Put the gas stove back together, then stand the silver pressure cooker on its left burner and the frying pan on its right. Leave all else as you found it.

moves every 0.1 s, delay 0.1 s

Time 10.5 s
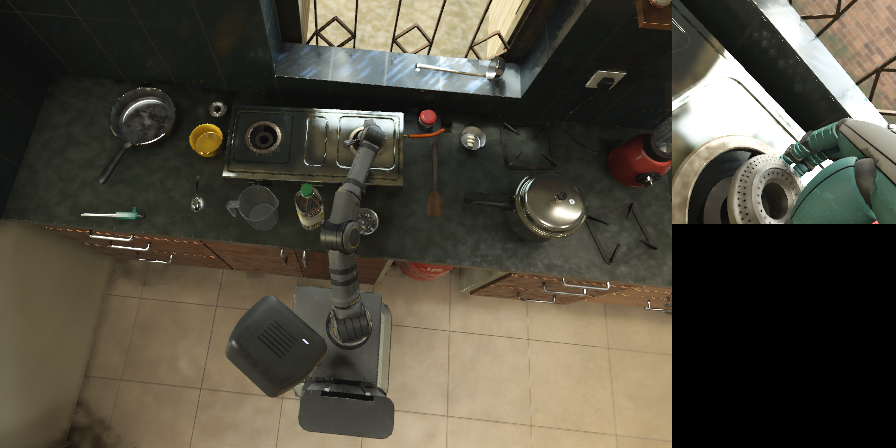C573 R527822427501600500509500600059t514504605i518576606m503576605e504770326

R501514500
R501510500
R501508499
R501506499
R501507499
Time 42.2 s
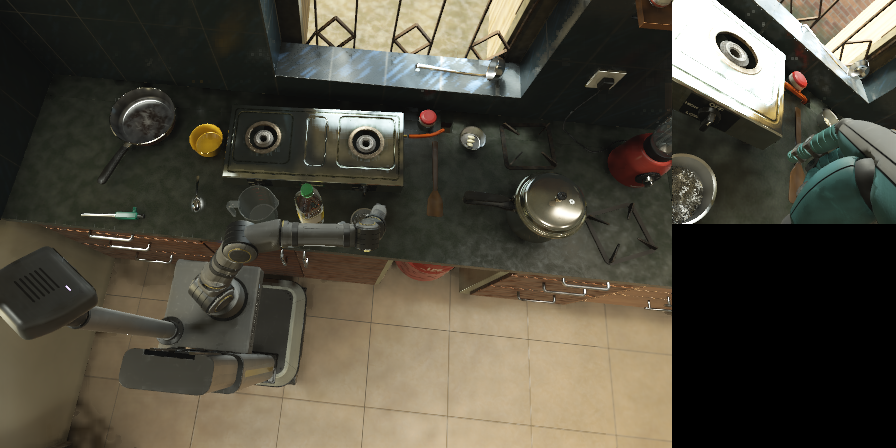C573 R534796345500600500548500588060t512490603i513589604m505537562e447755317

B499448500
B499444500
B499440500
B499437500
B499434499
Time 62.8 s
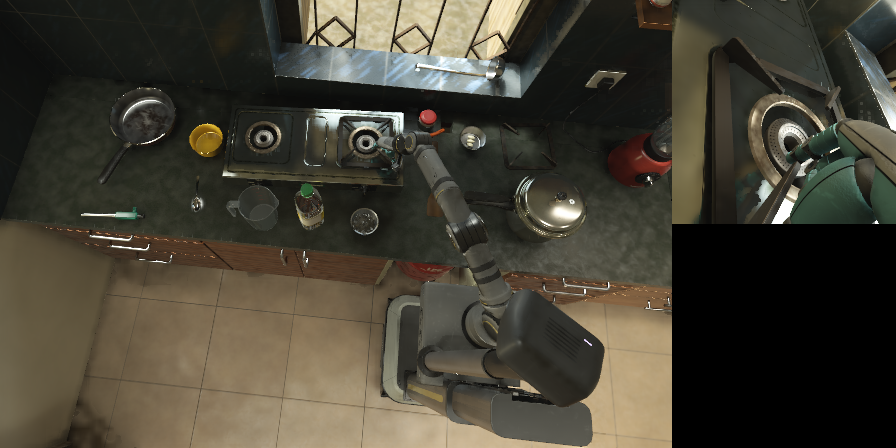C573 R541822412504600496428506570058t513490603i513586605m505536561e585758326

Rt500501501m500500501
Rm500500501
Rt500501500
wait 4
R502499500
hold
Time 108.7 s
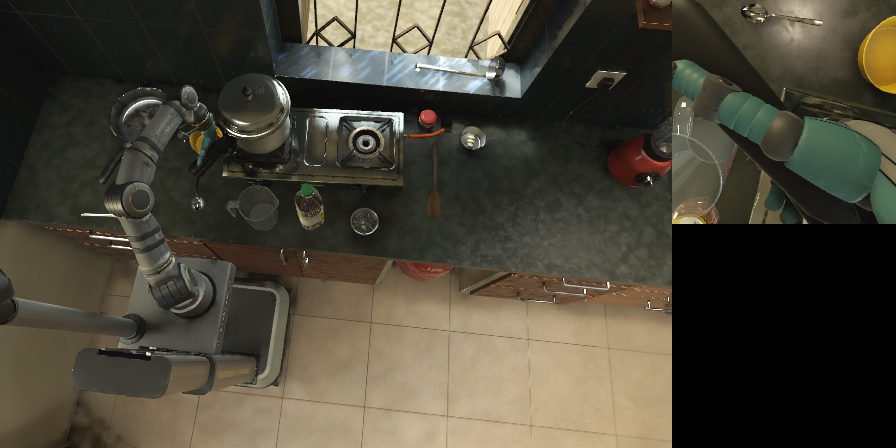C573 R420790395573545449465589529005t598514552i517532592m504532589e376737338

R499495501t487534507
hold
hold
R500499502
R500504502
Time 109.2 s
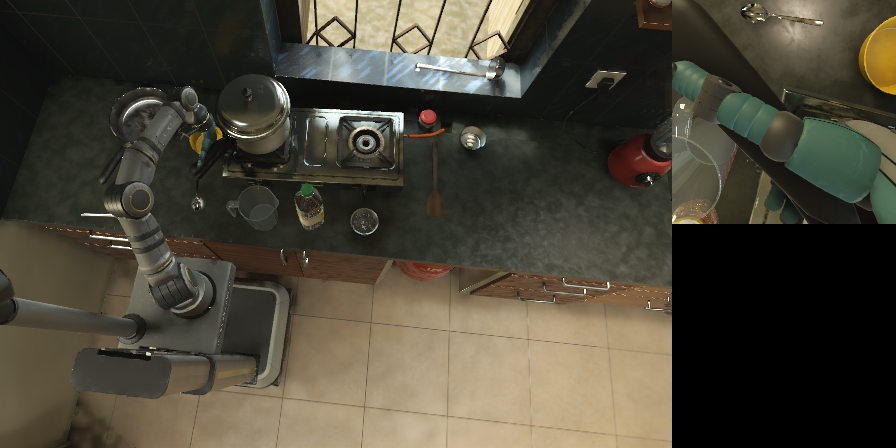C573 R420790395573545449465589530004t598515553i517532592m504531589e376737338

R500510502
R499511501508500497500
R499508501507500499500
R499505501506500501500
R500502501505500501500
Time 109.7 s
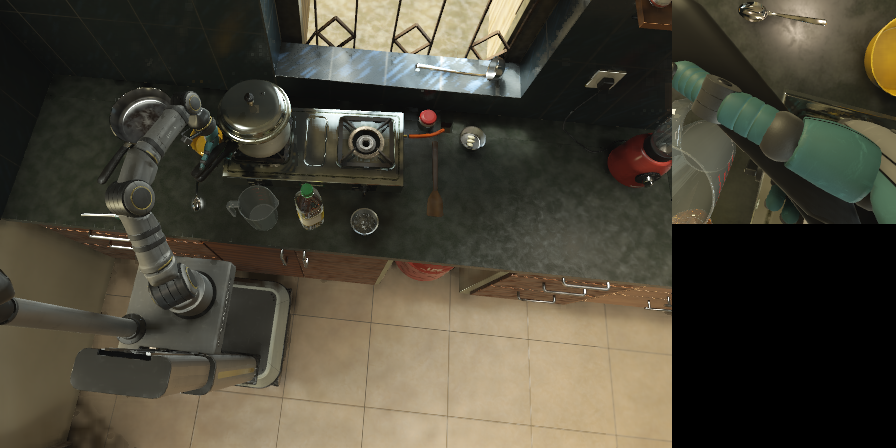C573 R420797395572546448463589528004t598515553i517532592m504532589e376739340

R500501501505500501500
R500501501505500500500t487532508
R500502501504500500500t487531509
R500502502t486530511
R500502502504500498500t485529512m501490487
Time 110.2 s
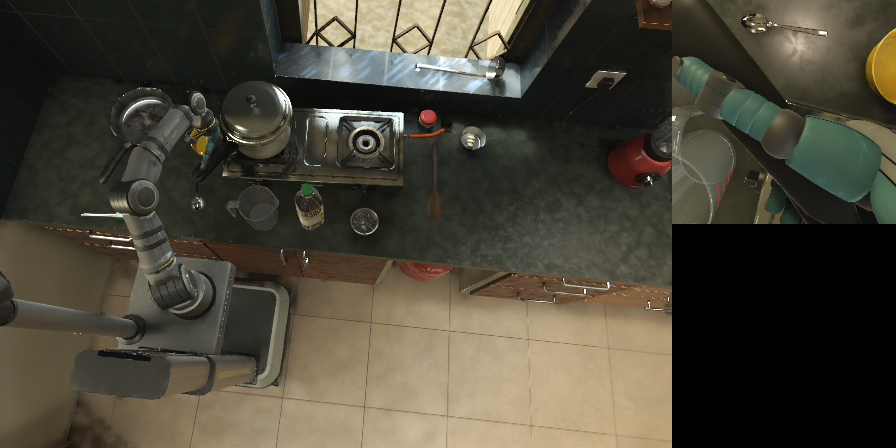C573 R420798395569550447458587526000t599519551i516530591m505528586e378740341

Rt485527514
Rt484527515
Rt484526516
Rt483526516m500492489
Rt483526516i500498498
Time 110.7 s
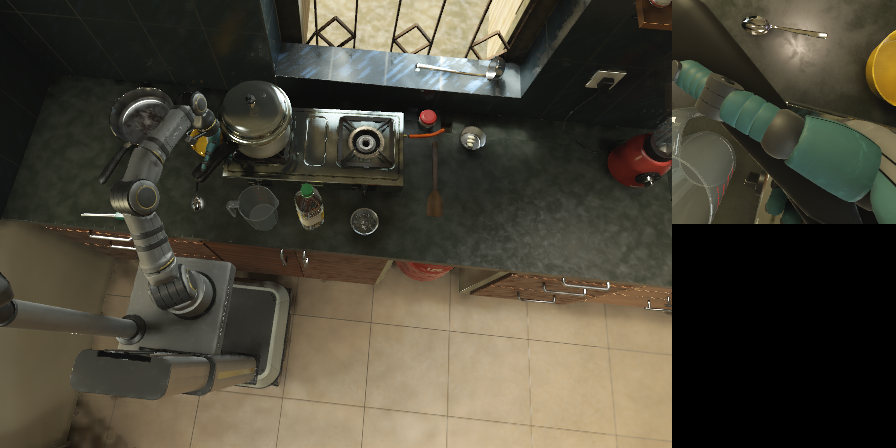C573 R420798395569550448457586527000t598517554i516529590m505528586e378740341

Rt483527516
Rt483527516
Rt493515509i501503504m500497502
Rt501496498i502514510m500512512
Rt502483488i501514509m500513511
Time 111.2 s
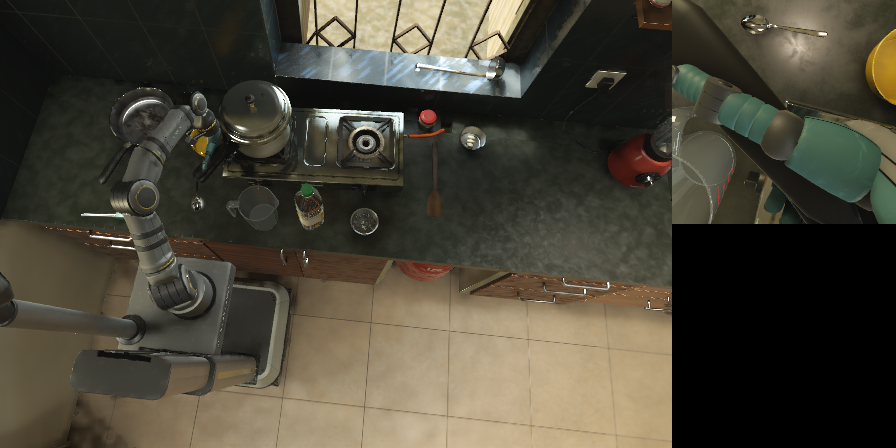C573 R420798395569550448458586527004t598515554i517534595m504530591e378739341

Rt502483485i502516508m500514511
Rt502487486i505516506m499516509
Rt500493495i502511505m499516508
Rt500497500i500507503m499512504
Ri498502501
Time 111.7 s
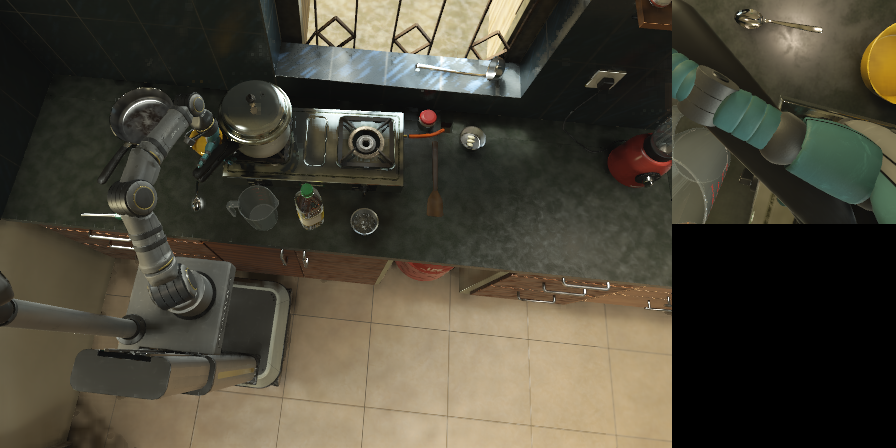C573 R420798395570550449460587529044t600497540i520555605m503554606e377739340

Rt500500501m500502500
Ri499500500
hold
hold
R490500508
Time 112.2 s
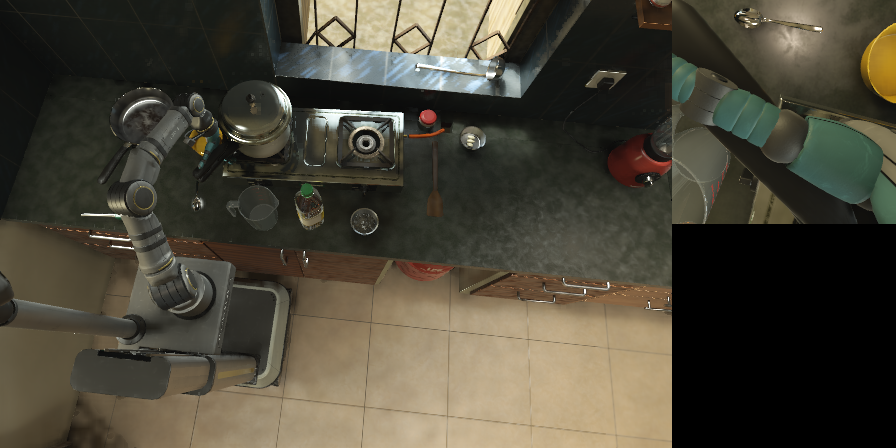C573 R420798395570550449460587530044t600499542i518556605m503556606e377739340

R479498517
R467490526
R462484530500499501500
R461495530502495505500
R463514528504491508500
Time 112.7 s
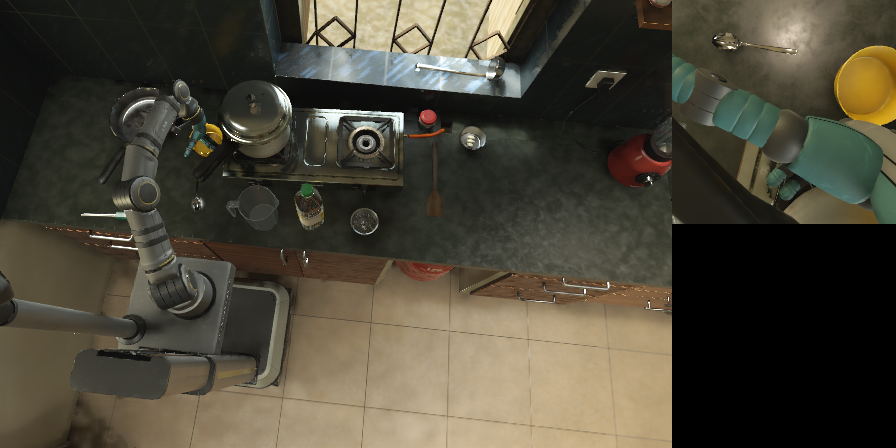C573 R406795406570551451458586529044t600499542i518556605m503556606e377747346

R466532525506487511500e493514507
R469540522506486512500e492512505
R473540519506486511500
R479535516505488510500
R483528513505491508500
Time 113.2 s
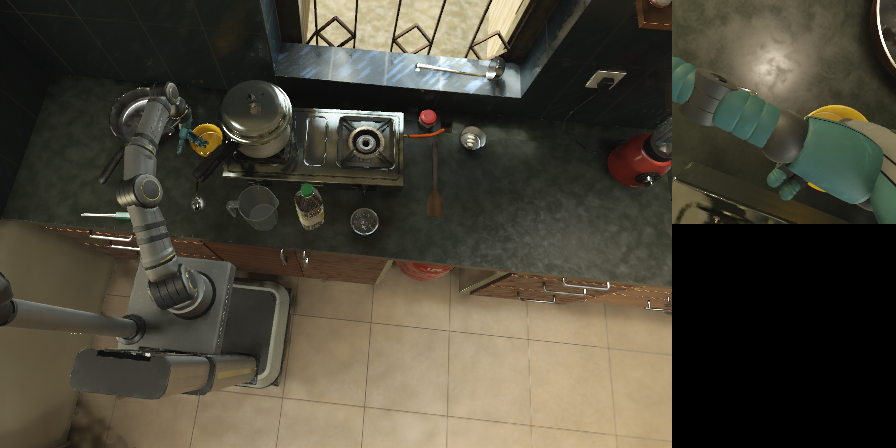C573 R392811417569566470439575525045t600498542i518556605m503556606e374753349

R487522510504493506500
R492513506503496504500
hold
hold
hold
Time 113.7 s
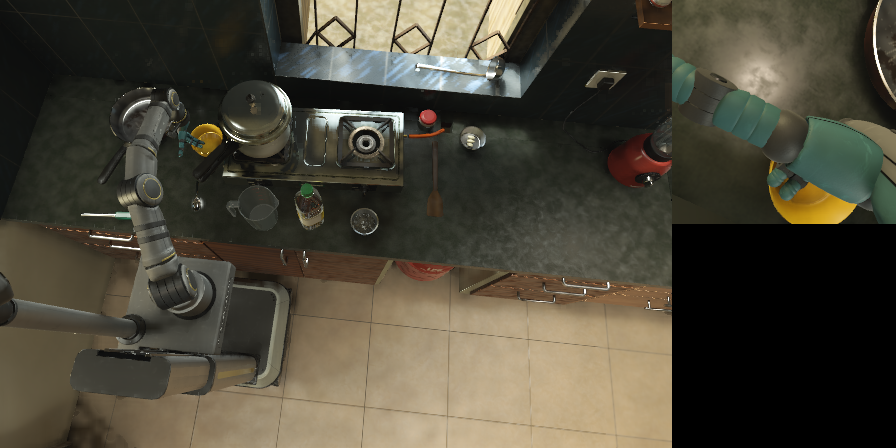C573 R388817419567571476434571524045t600498542i518556605m503556606e374754350

B500501500
B500506500
B499515500
Rt500499500 B499526500
B498537500
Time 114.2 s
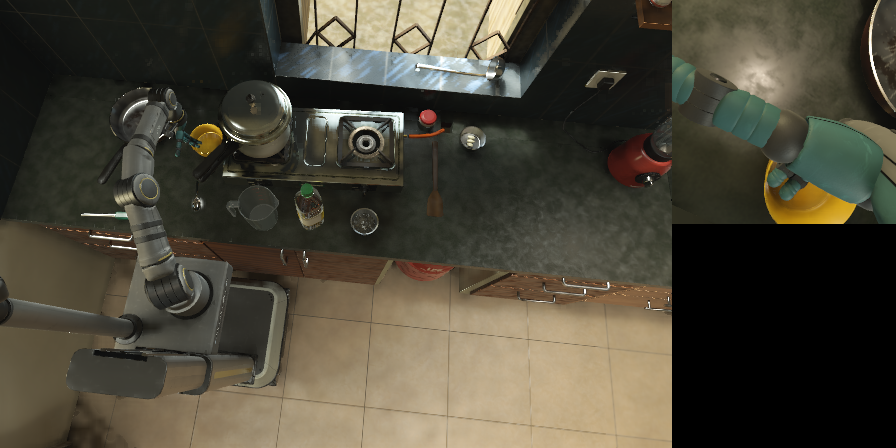C573 R383817420566571476433571524044t600499542i518556605m503556606e368754350

B498546501
R499500500 B497554501
B497560500
B497564500
B497567501
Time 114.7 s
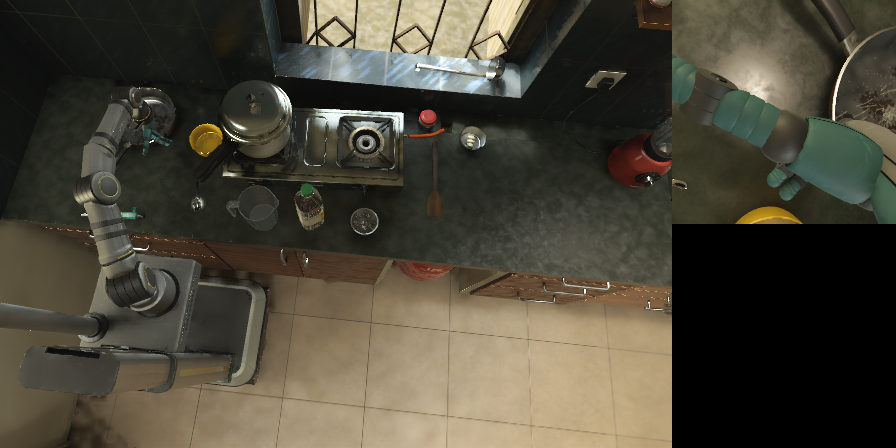C573 R353817421567571477433571524044t600499543i518556605m503556606e339754352

B497568501
B497567500
B497564500
B497560501
B497553501
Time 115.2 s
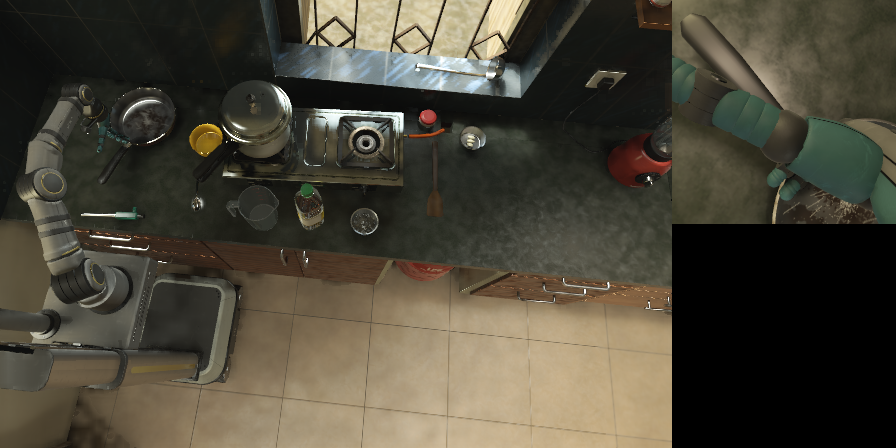C573 R317817423567571477434571524044t600499542i518556605m503556606e304754353

B498545500
B499535500
B499525500
B499514500
hold
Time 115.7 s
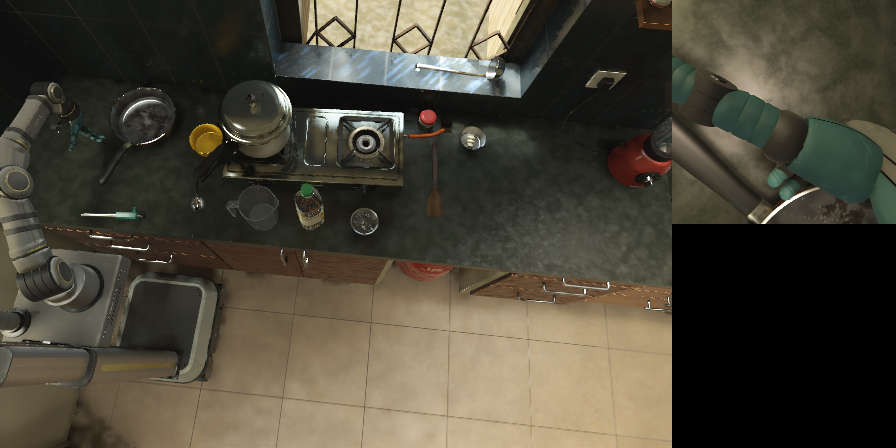C573 R300817424567571477434571524045t600498542i518556605m503556606e287754354

hold
hold
hold
R501508499
R504518499
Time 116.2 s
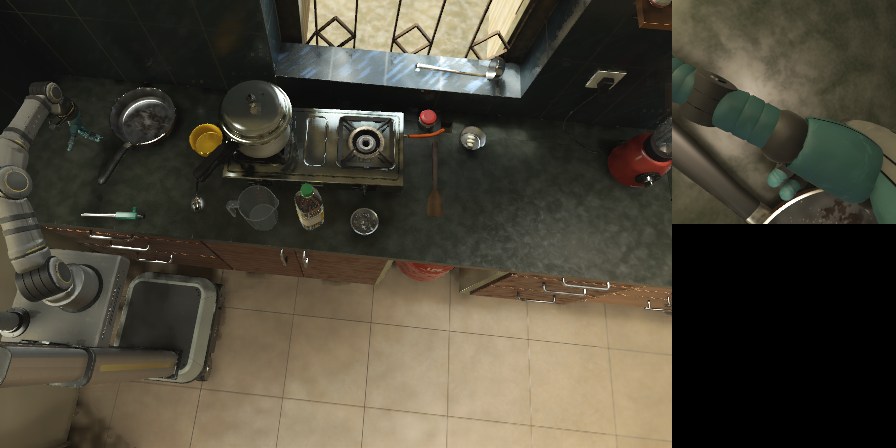C573 R300818424567571477433571524045t600498542i518556605m503556606e287754354

R505530498
R506537498
R507541497
R510541496500499500500
R517535493499499499500
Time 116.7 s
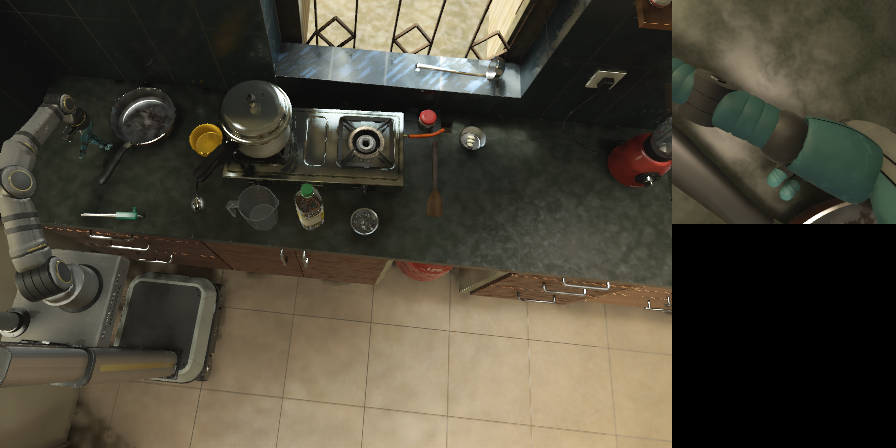C573 R303834423567570476434571524045t600498542i518556605m503556606e286759356

R524526491499499497500
R525515491498500492500
R521507493496500488500
R515502495495500487500
R512501496496500489500
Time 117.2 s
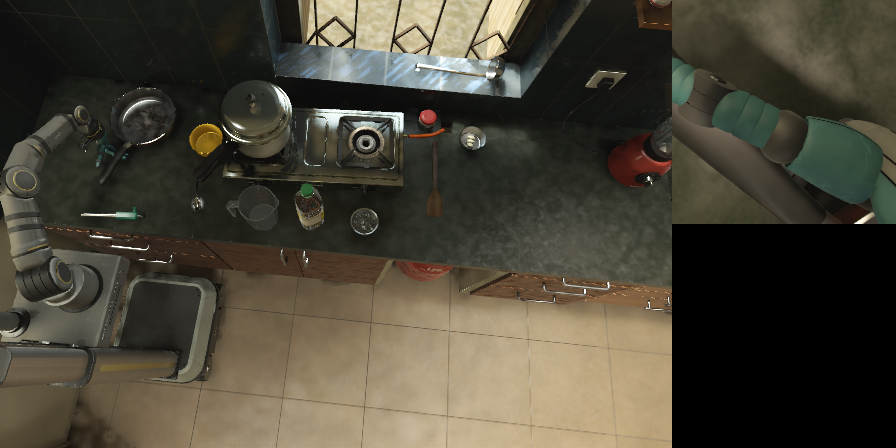C573 R313841420575560474443580520045t600498542i518556605m503556606e286762358

R510500496497500491500
R509499497498500493500
R508499498498500494500
R506499498498500496500
hold
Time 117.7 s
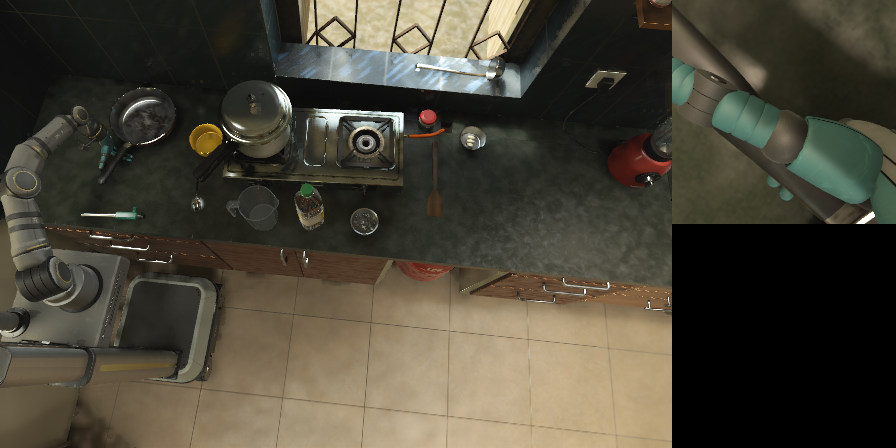C573 R317841418581551472452586517045t600498542i518556605m503556606e285765358

R502499499500500499500
hold
hold
hold
Rt501507504i500490499m500487497
Rt500515508i499483494m501484492
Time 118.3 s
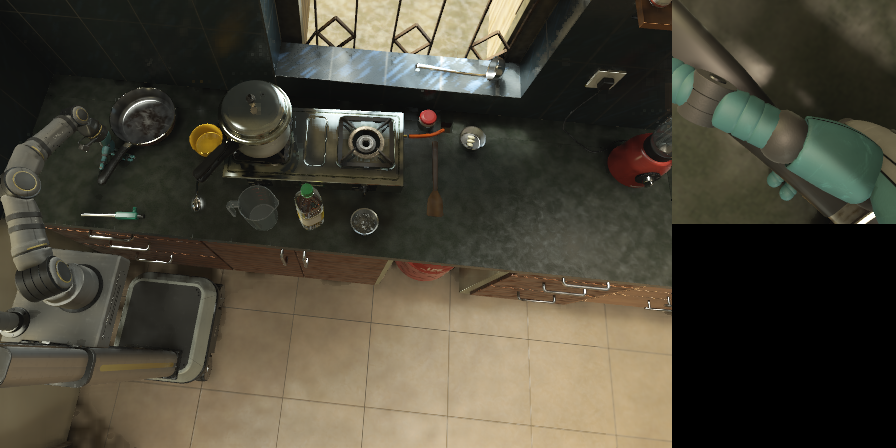C573 R317841418582550472453587517045t600498542i518556605m503555606e284765358

Rt498519509i499483494m501484491
Rt496520508i499487493m501486490
Rt495516506i499491494m500490491
Rt495513504i500493494m500493492
Ri499493494m500497494
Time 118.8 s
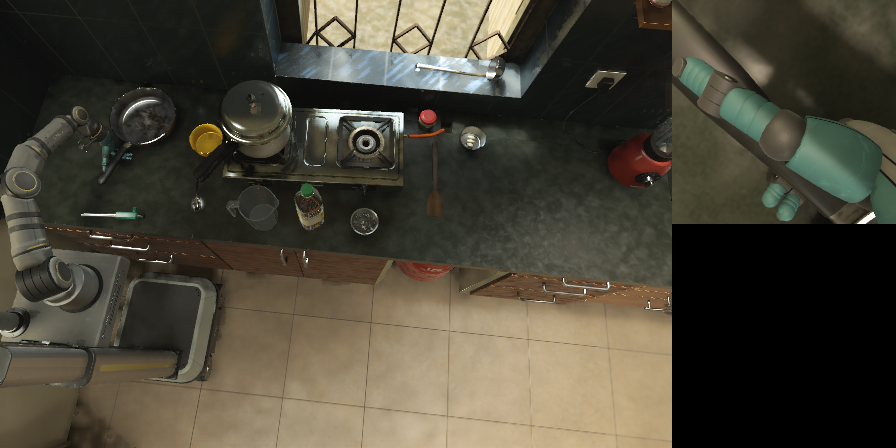C573 R317841418582550472453587517000t596523553i517534597m504532592e284765358

Rt496508503i500495495m500499494
Rt494510504
Rt492512504
Rm500499498
Rm501498497
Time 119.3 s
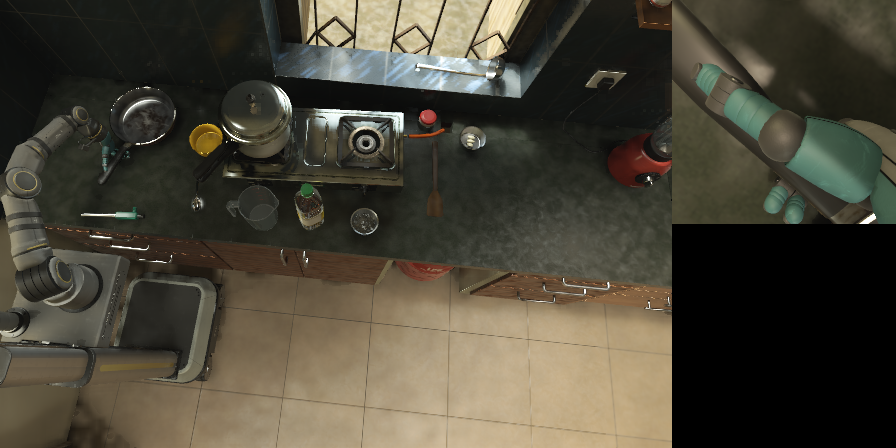C573 R317841418582550471453587515000t593528555i517531592m504531585e284766358

Rt495508502
R501498501
R501493501501500500500
R501487500501500501500
R501480500501500502500m499500501
R501473500m499499501
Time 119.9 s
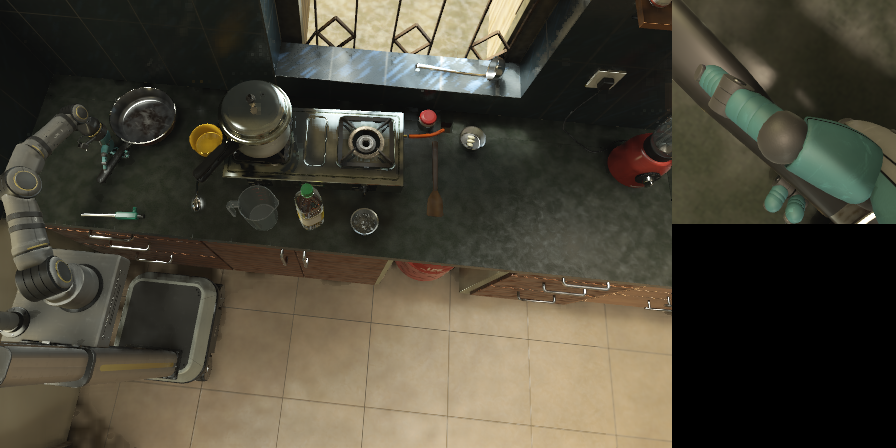C573 R317838418581550471452586514000t593528554i517532593m505531585e285764358

R503464499502499501500e497480493
R508457497502497500500m499496498
R518452494502493500500t495507503m500495495
R528450490502489500500m500494493
R535449488502487500500
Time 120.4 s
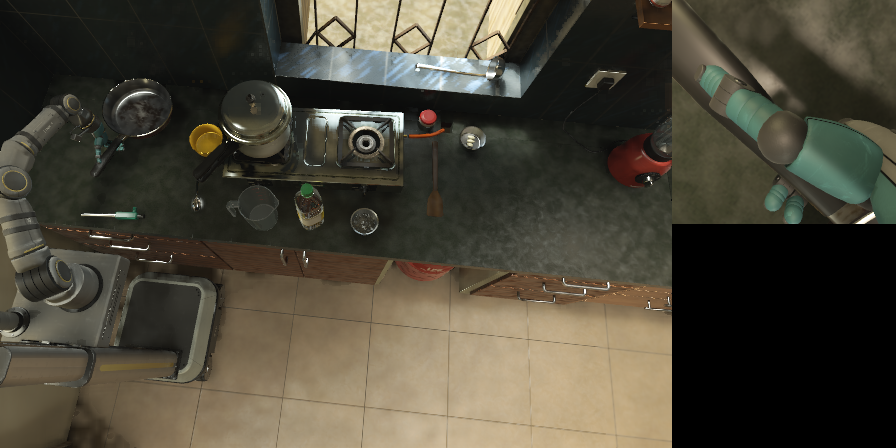C573 R323820416583551477450586510000t592528555i517532593m504530585e286752353

R536449486502486500500
R536449486502486500500
R536449486502486500500
R537449487503486500500
R537449487503486500500
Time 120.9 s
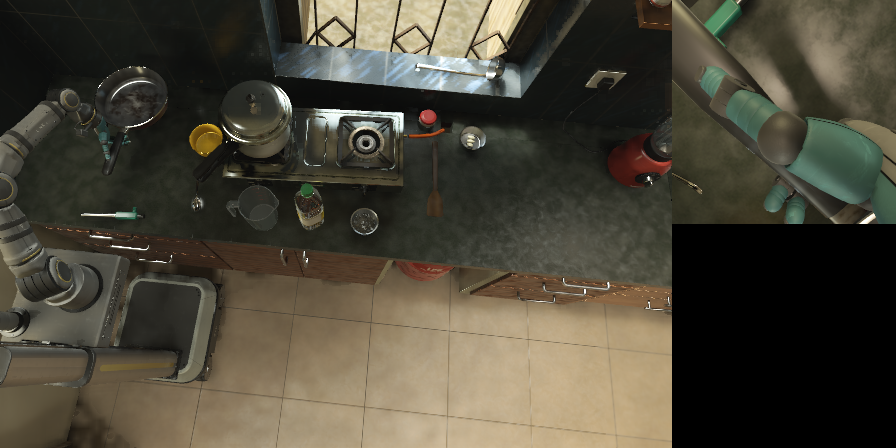C573 R339797411586551496448586498000t592528555i517531593m504529584e292736342

R537449486502486500500e514476475
R537449486502486500500
R537449486502486500500
R538449486503486500500
R538449486502486501500
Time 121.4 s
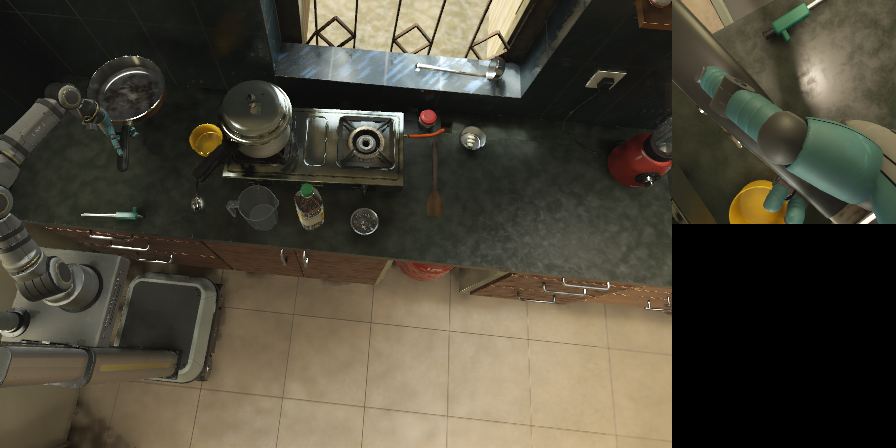C573 R356775405585551515451586487000t592528555i517531593m504529584e299727332

R537450487502486501500
R535452488502487501500
R532456488503488501500
R527463490502490501500
R522469491502492501500
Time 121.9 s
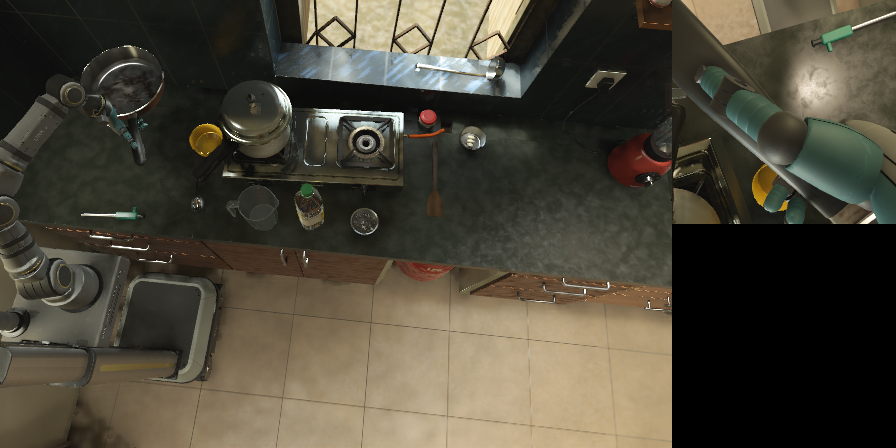C573 R371755400580551532454586477000t592528555i517531593m504529584e307724328

R517475494502494501500
R513480495502495501500
R508488497
hold
hold
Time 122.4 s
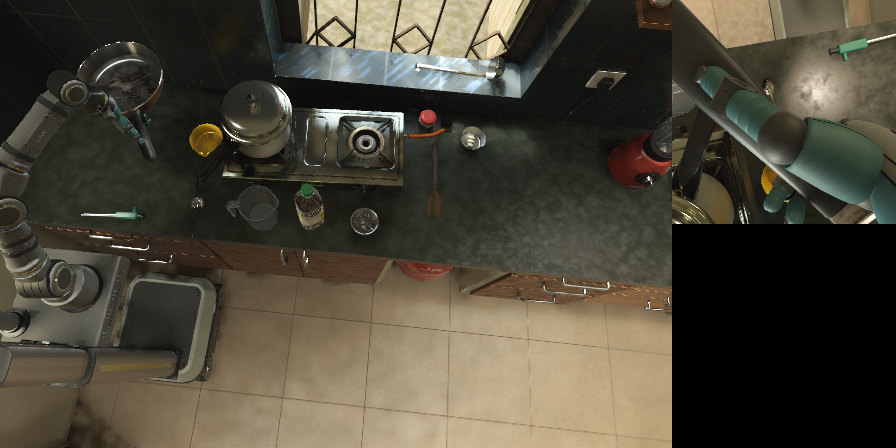C573 R377748398577551537456586474000t592528555i517531593m504529584e310725329

R500498500502500501500
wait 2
B500496500
B500490500
B500482500
B500474500
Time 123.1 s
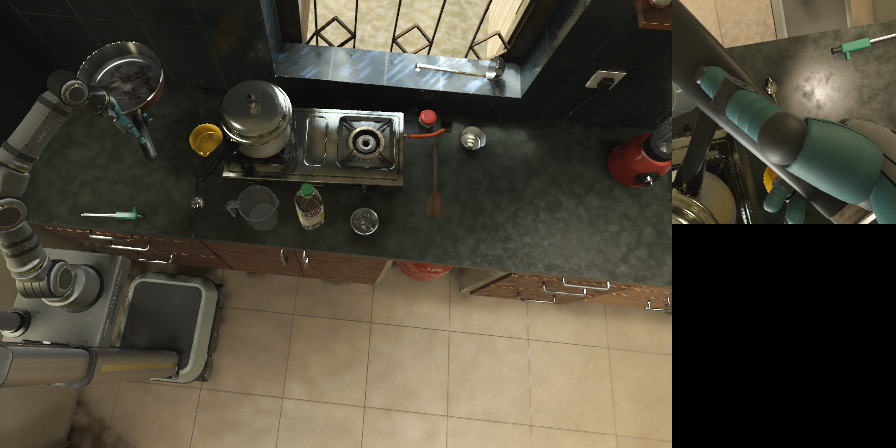C573 R379747398578551538456586474000t592528555i517531593m504529584e314725328

B500467500
R502499499503500503500 B500460500
B500454501
B500448501
B500443500
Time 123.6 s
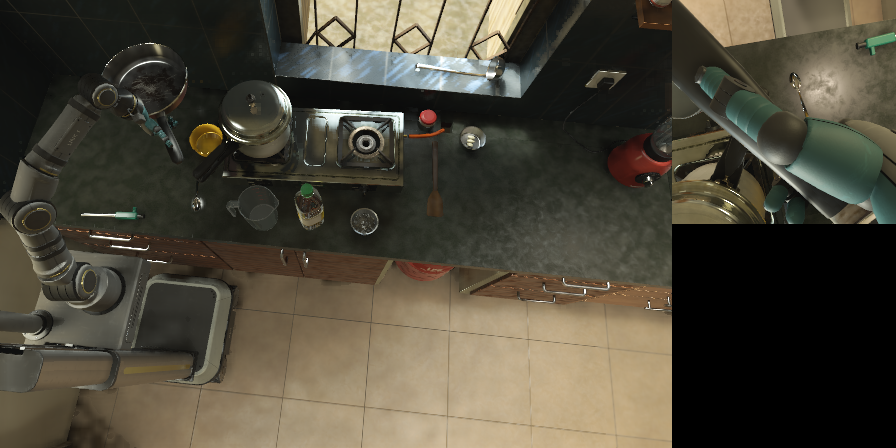C573 R400747396577551538456586474000t592528555i517531593m504529584e336725326

B500438500
B500434501
R501499499503500503500 B500432501
B500430500
B500428500
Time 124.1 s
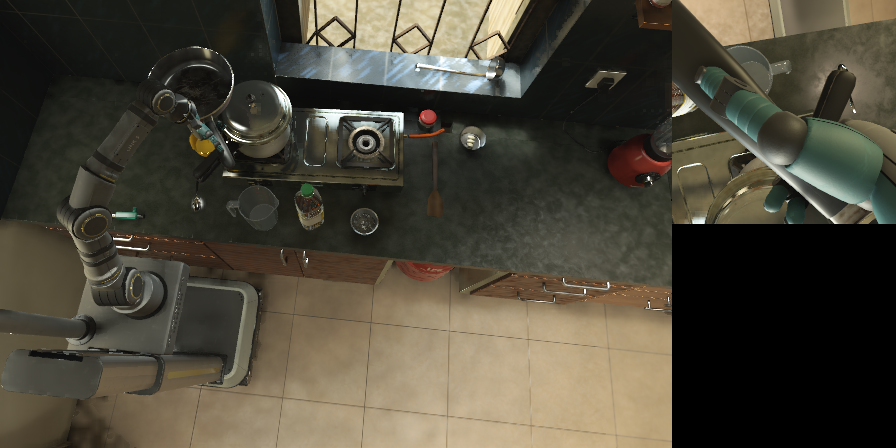C573 R434748393577551539455586475000t592528555i517531593m504529584e371725322

B500427501
R500499500 B500427501
B500428501
B500430500
B500433500
